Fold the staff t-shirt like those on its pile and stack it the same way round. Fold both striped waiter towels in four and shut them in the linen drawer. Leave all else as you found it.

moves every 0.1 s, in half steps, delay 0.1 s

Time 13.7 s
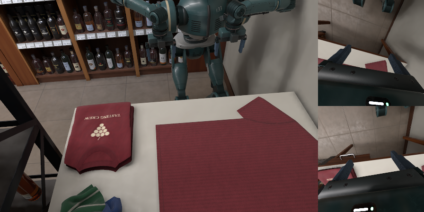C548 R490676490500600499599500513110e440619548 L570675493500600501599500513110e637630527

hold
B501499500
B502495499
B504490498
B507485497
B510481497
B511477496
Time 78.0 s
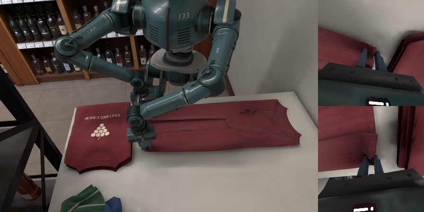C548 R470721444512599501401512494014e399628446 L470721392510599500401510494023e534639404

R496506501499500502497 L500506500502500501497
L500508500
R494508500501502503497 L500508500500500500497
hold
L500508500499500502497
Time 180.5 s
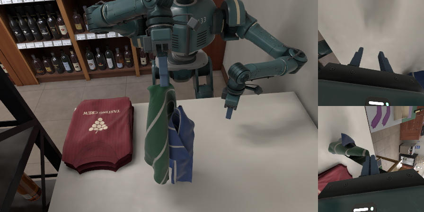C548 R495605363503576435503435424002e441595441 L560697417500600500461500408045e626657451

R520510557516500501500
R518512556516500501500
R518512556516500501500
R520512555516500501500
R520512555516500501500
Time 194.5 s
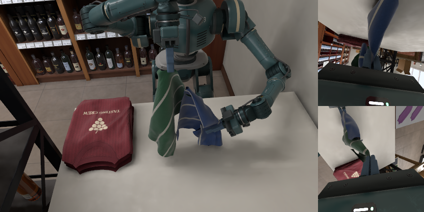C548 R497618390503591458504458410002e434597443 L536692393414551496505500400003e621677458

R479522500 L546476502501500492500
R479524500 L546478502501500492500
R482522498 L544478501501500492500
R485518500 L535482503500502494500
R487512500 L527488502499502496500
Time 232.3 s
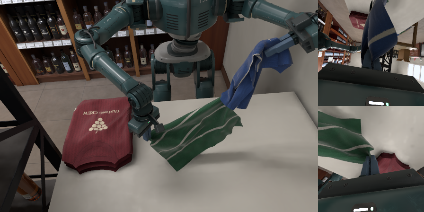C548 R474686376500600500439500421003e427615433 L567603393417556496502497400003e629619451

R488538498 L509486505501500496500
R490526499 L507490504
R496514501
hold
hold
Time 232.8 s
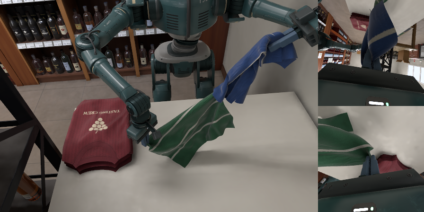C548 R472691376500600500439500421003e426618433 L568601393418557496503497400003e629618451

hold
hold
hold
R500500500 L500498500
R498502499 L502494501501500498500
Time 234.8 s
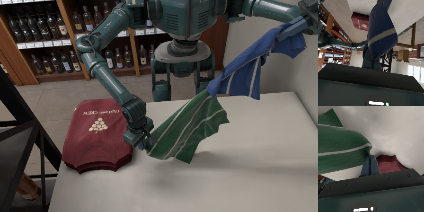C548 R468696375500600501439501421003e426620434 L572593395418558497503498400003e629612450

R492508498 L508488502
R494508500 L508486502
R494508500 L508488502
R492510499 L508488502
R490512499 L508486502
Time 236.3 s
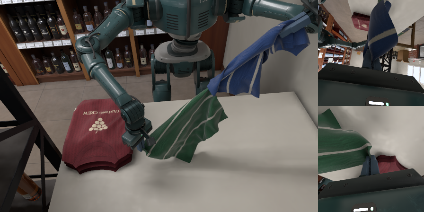C548 R467697375501600501439501421003e425621434 L573591395419558496503498400003e628611450

hold
hold
hold
hold
hold
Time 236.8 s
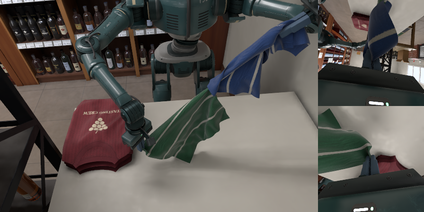C548 R467697375501600501439501421003e425621434 L573591395419558496503498400003e628611450

hold
hold
hold
hold
hold
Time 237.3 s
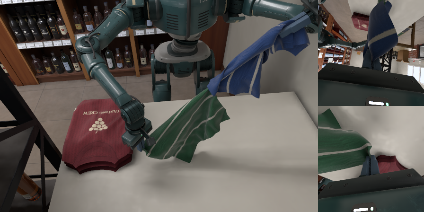C548 R467697375501600501439501421003e425621434 L573591395419558496503498400003e628611450

hold
hold
hold
hold
hold
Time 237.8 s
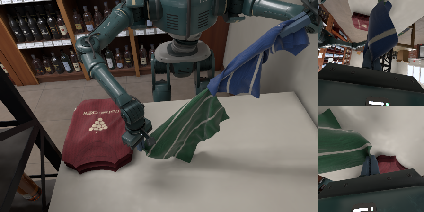C548 R467697375501600501439501421003e425621434 L573591395419558496503498400003e628611450

hold
hold
hold
hold
hold
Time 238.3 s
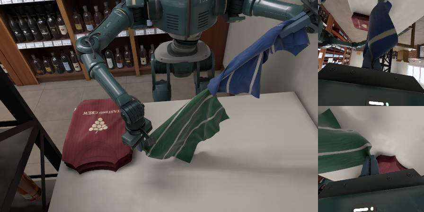C548 R467697375501600501439501421003e425621434 L573591395419558496503498400003e628611450

hold
hold
hold
L504496501
R496506501499500502500 L508492502
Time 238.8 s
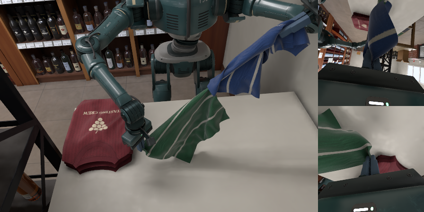C548 R467697375501600501439501421003e425621434 L573591395419558496503498400003e628611450

R494508500 L512488502499500502500
R494508500 L514486502
R492508499 L514486502
hold
hold
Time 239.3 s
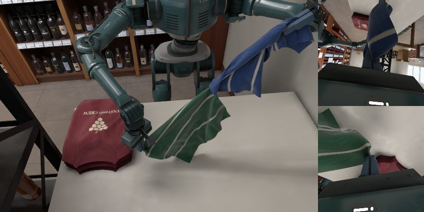C548 R467697375501600500439501421003e425621434 L575589395419558496503497400003e629610451

hold
hold
R492508499 L510490503
R492510499 L513486504
R490512499 L516482503
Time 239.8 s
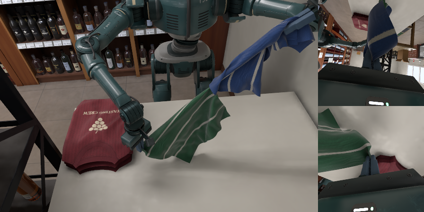C548 R466698375501600500439501421003e425622434 L576589396419558496503497400003e629609451

R489512501 L516482503
R489512501
hold
hold
hold
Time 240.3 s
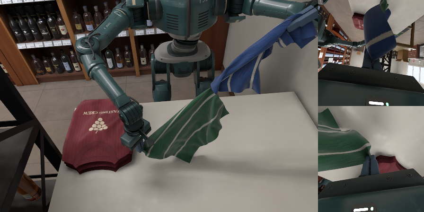C548 R466698375502600500439501421003e425622434 L577588396419559496503498400003e628608451

hold
R489510501 L512486502
R487512500 L518482504
R485514500 L518480504
R484516499 L517480505
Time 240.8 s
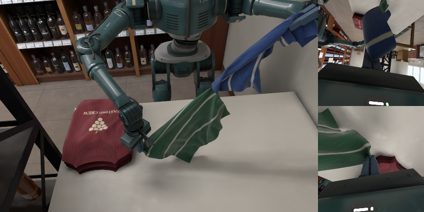C548 R466698375502600500439502421003e425622434 L578586396419559496503498400003e628607451

hold
Le505492506
hold
L512486502
hold
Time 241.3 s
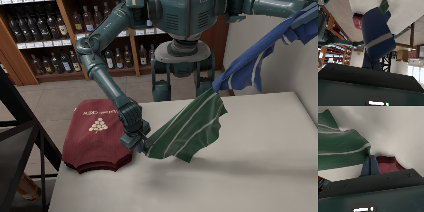C548 R466698374503600500439502421003e425622434 L578586396419559496503498400003e629606451

hold
hold
L513484504
R483516501 L515482505
L515482505
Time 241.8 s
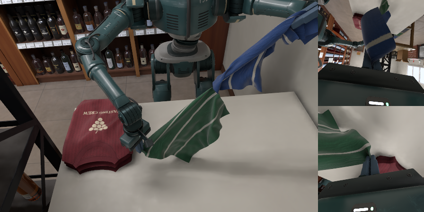C548 R466699374503600500439502421003e425622434 L579585396419559496503498400003e628606451

R481518500 L516482503
L516482503
hold
hold
hold
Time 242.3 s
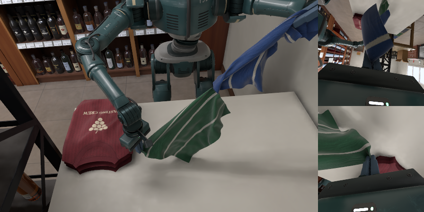C548 R466699374503600500439502421003e425622434 L580585396419559497503498400003e628605451

L513482504
R481518500 L515480505e506484508
L517480505e509480511
R480518502 L518480504e507484511
L516482503
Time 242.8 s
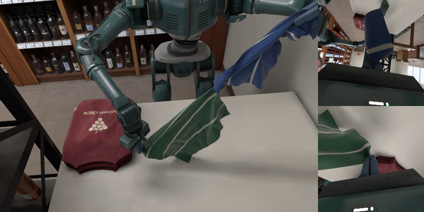C548 R465699374503600500439502421003e425622434 L581584396419559497502498400003e629603452

hold
hold
hold
R480518502 L515482505
L517478505
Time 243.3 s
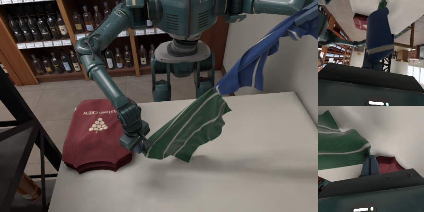C548 R465699374503600500439502421003e425623434 L581584396419559497502498400003e629603453

R479520502 L518478504
L518478504
hold
R479520502
hold
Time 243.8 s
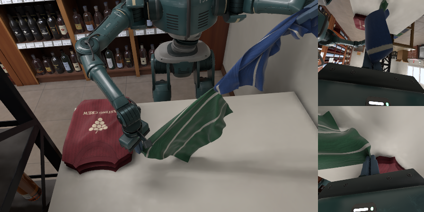C548 R465699374504600500439503421003e425623434 L582583397420559497502498400003e629602452

hold
hold
R479522502 L517478505
R477522501 L520476504
R476522503 L522476505
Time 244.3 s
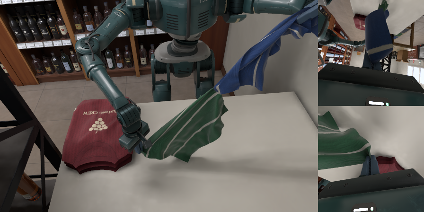C548 R465699374504600500439503421003e425623434 L582582397420559497503498400003e629602452

R474524502 L522476505
hold
hold
hold
hold
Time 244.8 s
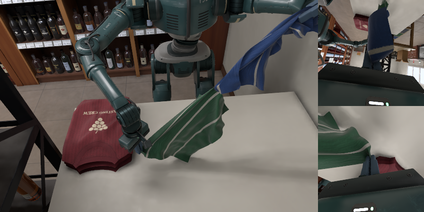C548 R465699374504600500439503421003e425623434 L583582397420560497502498400003e629601452

hold
hold
hold
hold
hold
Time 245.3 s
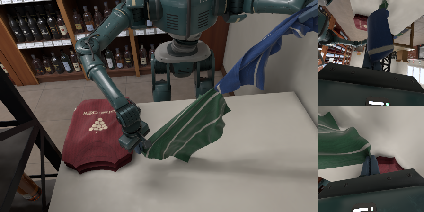C548 R465699374504600500439503421003e425623434 L583582397420560497502498400003e629601452

hold
hold
hold
hold
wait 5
R476522503 L507490504
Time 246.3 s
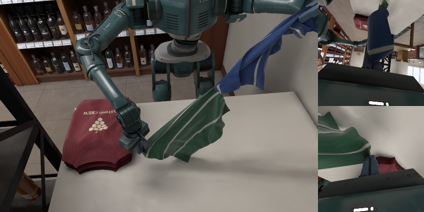C548 R465699374504600500439503421003e425623434 L583582397420560497502498400003e629601452

R478520503500502513500 L497504503496500507500
R484518503 L487520502
R491512501498500512500 L479532502498500508500
R497508503498500512500 L471540499498500508500
R501504503499500510500 L466546500
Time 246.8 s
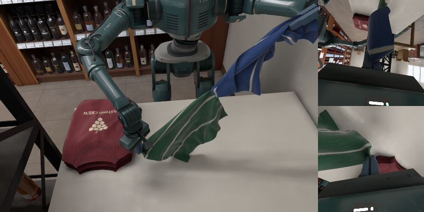C548 R465700374499600500439500421003e426623434 L577590397418557496502497400003e632609454

R506504500500498506500 L468550509497500503500
R509504499499494502500 L469554519496500501500
R509504497499492502500 L472556529494500498500
R509504497500490500500 L473556533495500496500
R510506495500490500500 L475554534495500496500
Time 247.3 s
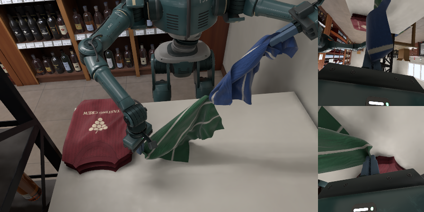C548 R466701374495600500443497418003e429623432 L568604401418557494503493400003e638619460

R510506495498490499500 L475554534493500496500
R509506497498490499500 L476554534493500496500
R509506497500490500500 L476554536493500496500
R508506496500492500500 L476554534494500494500
R508506496500492500500 L477554533494500492500
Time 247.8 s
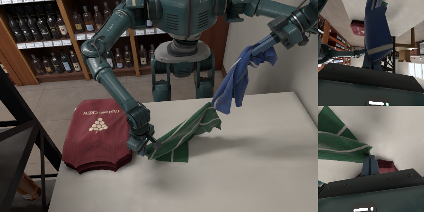C548 R469703373496600499451497413003e431624432 L561620412421560489503486401003e643624470

R506506495500492500500 L477554533495498490500
R506506495500490500500 L477556533493498489500
R507504498500490500500 L483556534492500491500
R509500499499492502500 L487554536492500491500
R511500499499492502500 L492554537492498491500
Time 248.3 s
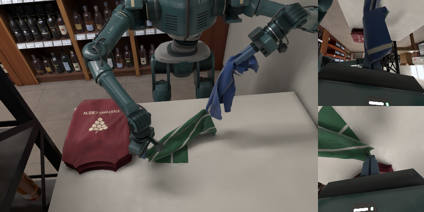C548 R469705371496600499458498409003e433625431 L552635420427567486500480402003e646627475

R511500499499492502500 L494554538492498491500
R509492505499500502500 L513496506499500502500 B500500500
hold
hold
hold
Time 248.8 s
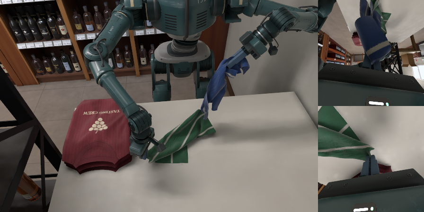C548 R469705371496600499459498409003e433625431 L550637422428568486499479402003e646627476

hold
L510500503499500502500
L503500503
L497500501
L494502498
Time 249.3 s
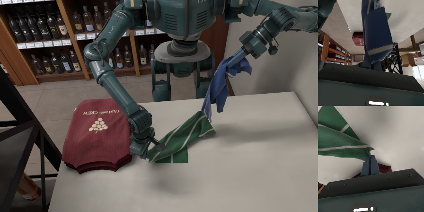C548 R470705372496600499459497409003e434626431 L550637423428568485500478402003e645627475

L495502496
L510500495 B500500500
B500500500
L509498497
hold
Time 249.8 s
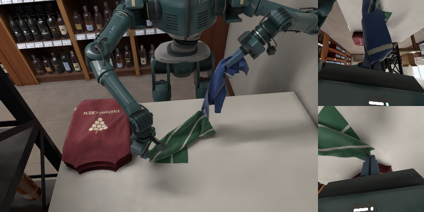C548 R470705371495600499459497409003e434626431 L549637422427567486499479402003e645628474

R502498501
hold
hold
hold
hold
